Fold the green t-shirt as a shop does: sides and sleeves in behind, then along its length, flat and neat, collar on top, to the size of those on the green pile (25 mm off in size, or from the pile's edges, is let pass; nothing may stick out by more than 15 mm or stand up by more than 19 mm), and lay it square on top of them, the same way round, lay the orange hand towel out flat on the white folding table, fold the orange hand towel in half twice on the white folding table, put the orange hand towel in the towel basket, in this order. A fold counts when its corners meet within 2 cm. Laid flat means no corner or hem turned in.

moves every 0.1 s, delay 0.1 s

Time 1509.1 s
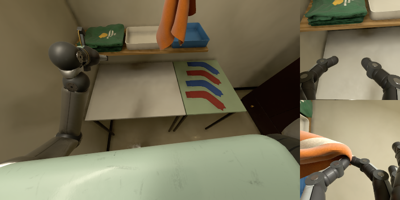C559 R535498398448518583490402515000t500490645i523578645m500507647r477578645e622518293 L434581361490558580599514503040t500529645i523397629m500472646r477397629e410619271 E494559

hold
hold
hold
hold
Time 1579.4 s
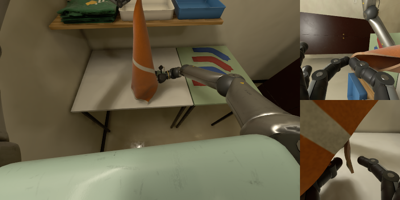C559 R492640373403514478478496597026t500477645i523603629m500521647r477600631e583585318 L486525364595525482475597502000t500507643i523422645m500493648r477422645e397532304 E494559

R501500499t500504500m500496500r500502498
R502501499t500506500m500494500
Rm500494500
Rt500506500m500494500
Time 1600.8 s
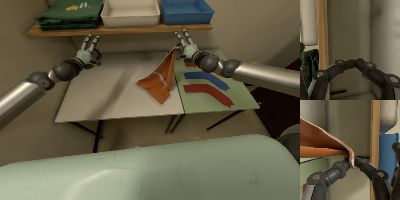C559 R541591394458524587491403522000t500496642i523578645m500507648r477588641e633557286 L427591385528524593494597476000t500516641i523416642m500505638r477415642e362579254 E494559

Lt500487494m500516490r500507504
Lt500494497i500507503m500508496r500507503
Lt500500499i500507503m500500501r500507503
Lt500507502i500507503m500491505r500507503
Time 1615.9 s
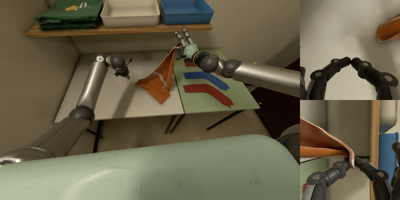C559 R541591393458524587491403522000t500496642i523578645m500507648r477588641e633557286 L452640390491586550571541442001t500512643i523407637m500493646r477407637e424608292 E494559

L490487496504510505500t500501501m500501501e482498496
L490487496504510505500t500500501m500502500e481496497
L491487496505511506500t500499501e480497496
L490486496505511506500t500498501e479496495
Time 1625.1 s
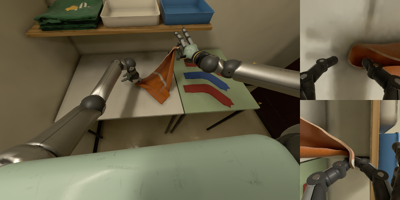C559 R540591393458524587491403522000t500496642i523578645m500507648r477588641e633557286 L468665395501597525598504481042t500531645i523398629m500471646r477397629e438599301 E494559

L500504500499499500500
L499505500
L499504500500499500500
L499504498500499500500
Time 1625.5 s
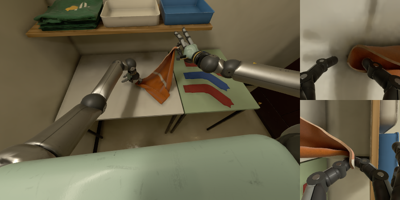C559 R540591393458524587491403522000t500496642i523578645m500507648r477588641e633557286 L468668396500597524598504482042t500531645i523398629m500471646r477397629e439598302 E494559

L499504498499499500500
L499505499
L499503499
L499501498
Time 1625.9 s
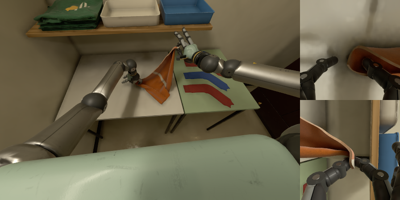C559 R540591393458524587491403522000t500496642i523578645m500507648r477588641e633557286 L468670396500597523599504484042t500531645i523398629m500471646r477397629e440597302 E494559

hold
hold
L499499499
L500501499
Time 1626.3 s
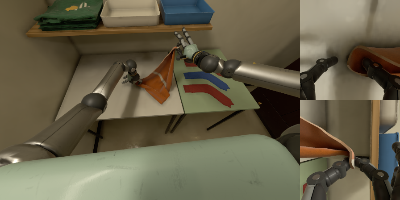C559 R540591393458524587491403522000t500496642i523578645m500507648r477588641e633557286 L468670396500597523599504484042t500531645i523398629m500471646r477397629e440597302 E494559

L500502499
L499502499
L499502499
L499502499
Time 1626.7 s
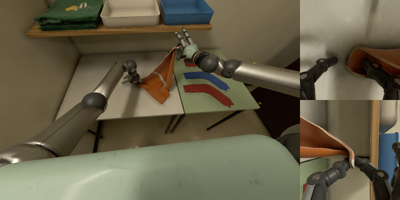C559 R540591393458524588491403522000t500496642i523578645m500507648r477588641e633557286 L468671397500597523599504484041t500530645i523398629m500471646r477397629e440597303 E494559

L499502499
hold
L499502498
hold
L499502498t500501501
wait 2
Lt500499500m500501500
L500502498t500495500m500504500
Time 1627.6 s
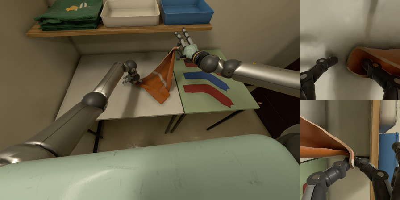C559 R540591394458524587491403522000t500496642i523578645m500507648r477588641e632557286 L468671397500597523599504483041t500530645i523398629m500471646r477397629e440597303 E494559

L502502497
L502502497m500504500
L502502497t500496500m500504500
L502502497500500502500t500496500m500504500
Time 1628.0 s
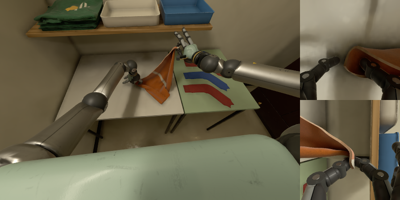C559 R540591393458524587491403522000t500496642i523578645m500507648r477588641e632557286 L469671396500597523599504483033t500526645i523398629m500475646r477397629e441597303 E494559

L502502496t500496500m500504500
L502502496500500502500t500496501m500504501
L502502496500500503500t500497501m500504501
L502502496t500497501m500504500
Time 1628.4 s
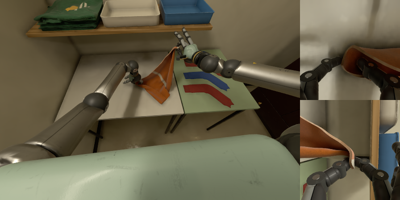C559 R540591393458524587491403522000t500496642i523578645m500507648r477588641e632557286 L471671396498597523598506483023t500521644i523398629m500480647r477397629e441597303 E494559

L502503496500500502500t500496501m500506500
L502503496500500503500t500496501m500506500
L502503497500500503500t500497501m500505500
L501503497500500502500t500496501m500506500
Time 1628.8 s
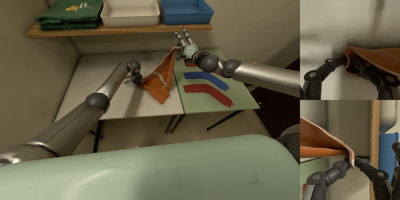C559 R540591393458524588491403522000t500496642i523578645m500507648r477588641e632557286 L473671396495597524598509484010t500514644i523398629m500486647r477397629e443597303 E494559

L501504497500500502500t500496501m500506500
L501504497500500503500t500496501m500506500
L501503497t500496501m500506500
Lt500496500m500507499
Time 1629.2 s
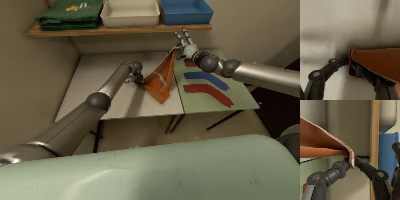C559 R540591394458524588491403522000t500496642i523578645m500507648r477588641e632557287 L474671396492597524598512484002t500509645i523398629m500490648r477397629e444597303 E494559

L498503497500500501500t500496500m500508498
Lt500494497i500501501m500515493r500501501
Lt500481490i500505504m500533480r500503503
Lt500471481i500506505m500546464r500506505
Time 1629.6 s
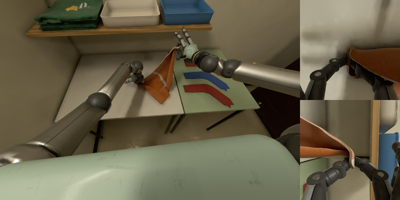C559 R540591394458524587491403522000t500496642i523578645m500507648r477588641e632557286 L474671396492597524598513483000t500508645i523398630m500491648r477397629e444597303 E494559

Lt500469479i500506505m500548460r500507506
Li500506505m500547461r500507505
Li500506505m500545462r500506505
Lt500473482i500507505r500507505
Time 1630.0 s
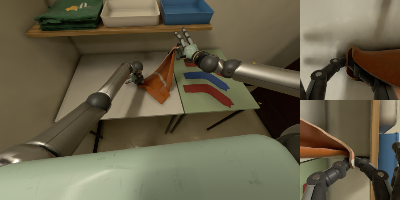C559 R540591393458524587491403522000t500496642i523578645m500507648r477588641e633557286 L474672395491597524598513484000t500504642i523406636m500493647r477406636e445597303 E494559

Li500507504r500507504
Li500504503
Li500505503r500505503
Li500505503r500507504
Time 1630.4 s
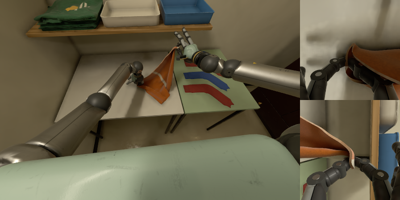C559 R540591393458524587491403522000t500496642i523578645m500507648r477588641e632557286 L474672395491597524598513484000t500504642i523411640m500493647r477413641e444597303 E494559

Li500502501r500507504
L499498498i500502501r500505502
L496491497501502501500i500502501r500503501
L493482495502504503500r500502501
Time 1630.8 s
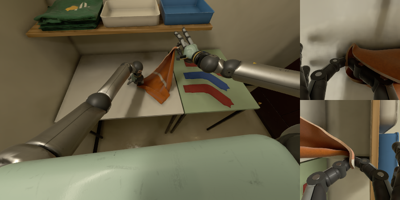C559 R540591393458524587491403522000t500496642i523578645m500507648r477588641e632557286 L473670395491596525598514483000t500504642i523416643m500493647r477420644e443598302 E494559

L492477494502505503500r500502501
L491476495502505503500i500502501
L490478496502506504500
L489480496502506505500
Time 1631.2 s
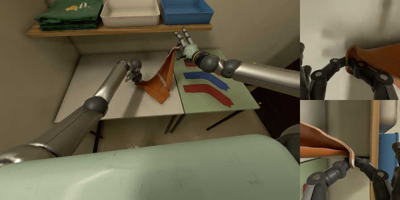C559 R540591393458524587491403522000t500496642i523578645m500507648r477588641e633557286 L470661393488595529595519475000t500504642i523418644m500493647r477422645e439602299 E494559

L489482496502507504500
L489484496502509504500i500501500
L488485496502509504500
L487484496503509504500i500501500
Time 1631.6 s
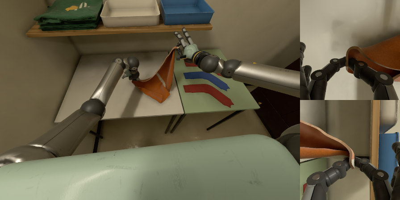C559 R540591393458524587491403522000t500496642i523578645m500507648r477588641e633557286 L465654392486593534590526465000t500504642i523419644m500493647r477422645e436604297 E494559

L488485496503510504500i500503501e489500499
L487486496503510505500
L487486497503510505500
L487486496503511505500
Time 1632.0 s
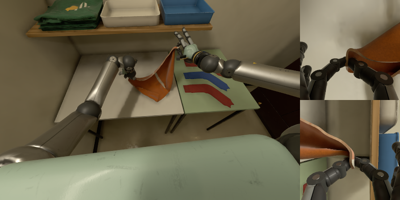C559 R540591393458524587491403522000t500496642i523578645m500507648r477588641e633557286 L460648391485590540582534454000t500504642i523422645m500493647r477422645e431605296 E494559

L487484496504511505500
L488484496505511505500
L488485496505511505500e486506492
L488485496505511504500
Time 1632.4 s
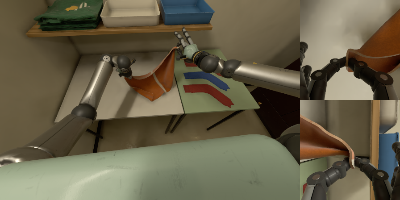C559 R540591393458524587491403522000t500496642i523578645m500507648r477588641e633557286 L455641390486586549570544444000t500504642i523422645m500493647r477422645e425608292 E494559

L488485496505511504500
L488485496505511505500
L488484496505512505500
L488484496506512505500
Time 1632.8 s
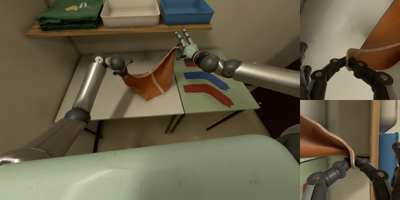C559 R541591393458524587491403522000t500496642i523578645m500507648r477588641e633557286 L450635389489581558556553437000t500504642i523422645m500493647r477422645e417608289 E494559

L488484496506512505500
L488485496505511505500
L489483497505511505500
L489483496505512505500
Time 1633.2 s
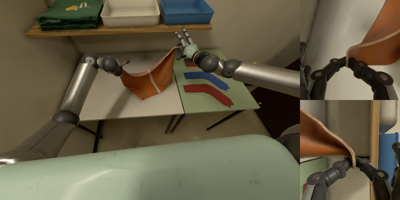C559 R541591393458524587491403522000t500496642i523578645m500507648r477588641e633557286 L445628388493575566540562433000t500504642i523422645m500493647r477422645e406606286 E494559

L489483496506512505500e471489491
L489483496506511505500e471488490
L489482497507510504500e473491487
L490482497509509502500
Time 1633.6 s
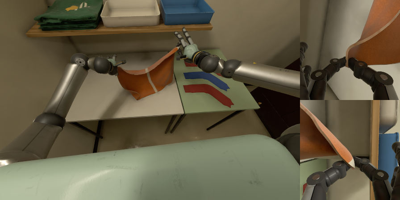C559 R541591393458524587491403522000t500496642i523578645m500507648r477588641e633557286 L441621387499568573524571434000t500504642i523422645m500493647r477422645e395602281 E494559

L490483496510508502500
L490482496510507503500
L491482496510507503500
L492481496510507502500
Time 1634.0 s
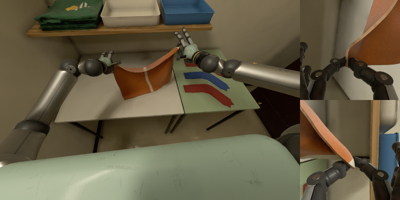C559 R541591393458524587491403522000t500496642i523578645m500507648r477588641e633557286 L438614387504559581515580442000t500504642i523422645m500493647r477422645e386600275 E494559

L492482496509507502500
L492483497509507502500
L492483497509506502500
L492483497509506502500
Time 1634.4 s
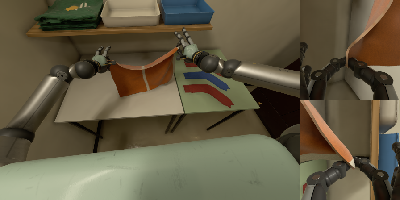C559 R541591394458524587491403522000t500496642i523578645m500507648r477588641e633557286 L435607386511548587507587452000t500504642i523422645m500493647r477422645e378597267 E494559

L493482497508506502500
L493483497508506502500
L493483498508506502500
L493484497508506502500
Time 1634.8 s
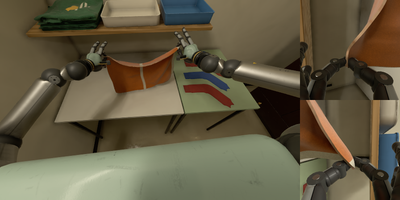C559 R541591394458524587491403522000t500496642i523578645m500507648r477588641e633557286 L431598385518536591499593463000t500504642i523422645m500493647r477422645e372594260 E494559

L494483497508506501500
L495483497508505501500
L496489498505503501500
hold
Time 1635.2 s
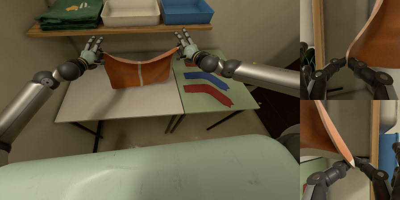C559 R541591394458524587491403522000t500496642i523578645m500507648r477588641e633557286 L429592384524528593495596473000t500504642i523422645m500493647r477422645e369591255 E494559

hold
hold
hold
hold
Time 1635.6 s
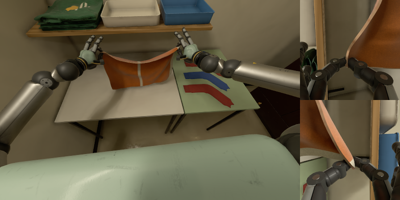C559 R541591394458524587491403522000t500496642i523578645m500507648r477588641e633557286 L429592384524527593495596473000t500504642i523422645m500493647r477422645e369591255 E494559

hold
hold
hold
hold
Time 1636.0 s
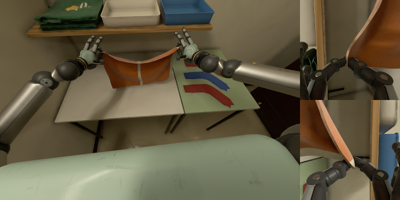C559 R541591394458524587491403522000t500496642i523578645m500507648r477588641e633557286 L429592384524527593495596473000t500504642i523422645m500493647r477422645e369591255 E494559

hold
hold
hold
hold
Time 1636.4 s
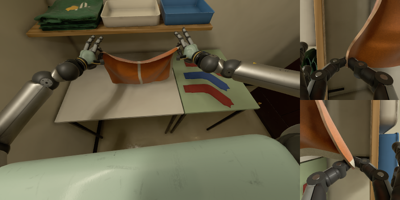C559 R541591394458524587491403522000t500496642i523578645m500507648r477588641e633557286 L429592384524527593495596473000t500504642i523422645m500493647r477422645e369591255 E494559

hold
hold
hold
hold
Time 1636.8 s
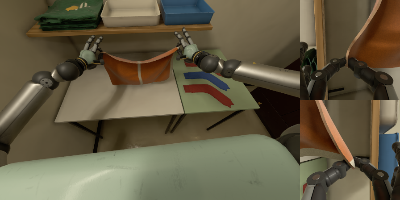C559 R541591394458524587491403522000t500496642i523578645m500507648r477588641e633557286 L429592384524527593495596473000t500504642i523422645m500493647r477422645e369591255 E494559

R500499501 L499499501501501500500
R499499504501501500500 L498499504502501500500
R499500505502501501500 L497499506503500500500
R499500505 L497500506503500500500e501501502
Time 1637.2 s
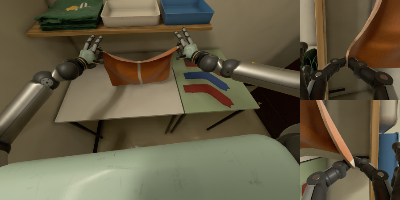C559 R540591395458523588491403521000t500496642i523578645m500507648r477588641e632557287 L429592386525526593495597475000t500504642i523422645m500493647r477422645e369592256 E494559

R500500505501501500500 L497499505
R499499506502501500500 L496498505503500500500
R499500506502501501500 L497499506503500499500
R500500506502501501500 L497500507503500499500
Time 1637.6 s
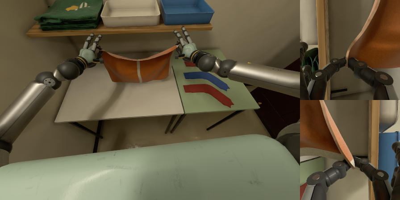C559 R540592398459521589493402519000t500496642i523578645m500507648r477588641e631559290 L427592389525522594496598478000t500504642i523422645m500493647r477422645e370593256 E494559

R500500507502501501500 L497499507503500500500
R500500507502501501500 L497500507503500500500
R501500507502501501500 L497500507503500500500
R501500506502501500500 L498500507503501500500
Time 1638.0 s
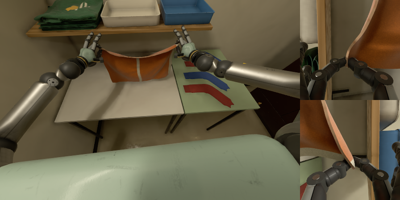C559 R540592402460518590494402517000t500496642i523578645m500507647r477588641e630560291 L426592393525519595496598482000t500504642i523422645m500493647r477422645e371594257 E494559

R500501506502501500500 L498501506503500499500
R500502506502500501500 L499502506503500499500
R500503506502500501500 L499504506
R501503506502500501500 L499503505502500500500
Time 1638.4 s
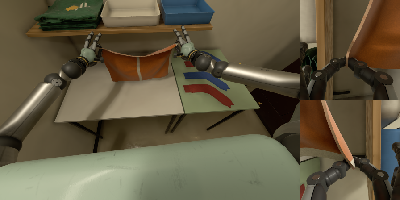C559 R540593405461516591495401515000t500496642i523578645m500507647r477588641e628562293 L425593396525515596497599485000t500504642i523422645m500493647r477422645e373596258 E494559

R500504505502500500500 L499504504
R501504504502500500500 L499504504502500500500
R501504504 L498503504
R501503504501500501500 L499504504501500500500
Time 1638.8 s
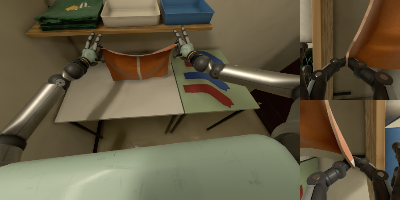C559 R541595407461513591495401512000t500496642i523578645m500507647r477588641e627563295 L425595399525513596497599488000t500504642i523422645m500493647r477422645e374597260 E494559

R500501502
R499500499501500500500
hold
hold
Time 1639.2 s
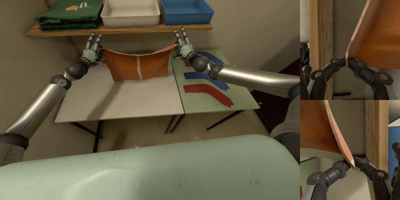C559 R541596408461512591496401512000t500496642i523578645m500507647r477588641e626564295 L425596400525512596497599488000t500504642i523422645m500493647r477422645e375598260 E494559

hold
hold
hold
hold
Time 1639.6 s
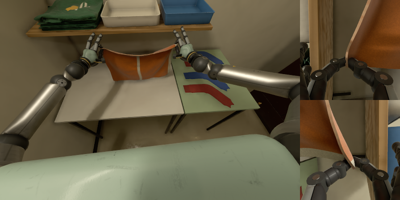C559 R541596408461512591496401511000t500496642i523578645m500507647r477588641e626564295 L425596400525512596497599488000t500504642i523422645m500493647r477422645e375598260 E494559

hold
hold
hold
hold
hold
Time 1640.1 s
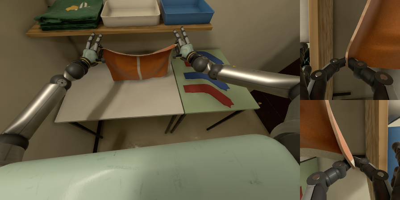C559 R541596408461512591496401511000t500496642i523578645m500507647r477588641e626564295 L425596400525512596497599488000t500504642i523422645m500493647r477422645e375598260 E494559

hold
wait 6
R500505498498500500500 L499506498499500500500
R501512497497500499500 L499512496497500500500
R501514495496500498500 L500514494496499500500
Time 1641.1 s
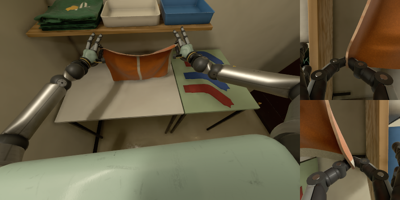C559 R541598408461514591496401513000t500496642i523578645m500507647r477588641e626565295 L424598399525514596497599487000t500504642i523422645m500493647r477422645e375598260 E494559

R501512494496500499500e500497501 L500511493495499500500
R501509492495500499500 L500510491495500500500
R501508489495500498500 L499508490495500501500
R501507486495500498500 L500508487494500501500
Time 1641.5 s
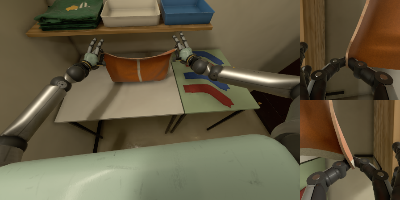C559 R541603406461520590494402519000t500496642i523578645m500507647r477588641e626564295 L424603397525520595497598481000t500504642i523422645m500493647r477422645e374598258 E494559

R502507485494500498500 L501506484494500501500
R502506484494500498500 L501507483494500501500
R502507484494500498500 L501507484494500501500
R502508485495500498500 L500507485495500502500
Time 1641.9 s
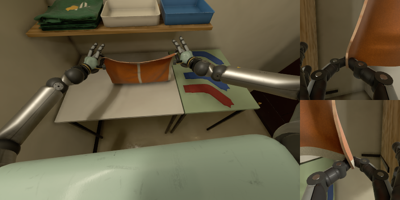C559 R542606400462529588491404527000t500496642i523578645m500507648r477588641e629562292 L425607391524528593496596472000t500503642i523422645m500493647r477422645e372596256 E494559

R501509485495500498500 L501508485495500501500
R501510485495500498500 L501510485494500501500
R501509485495500498500 L500510485494500501500
R501510484494500498500 L501510484494500501500
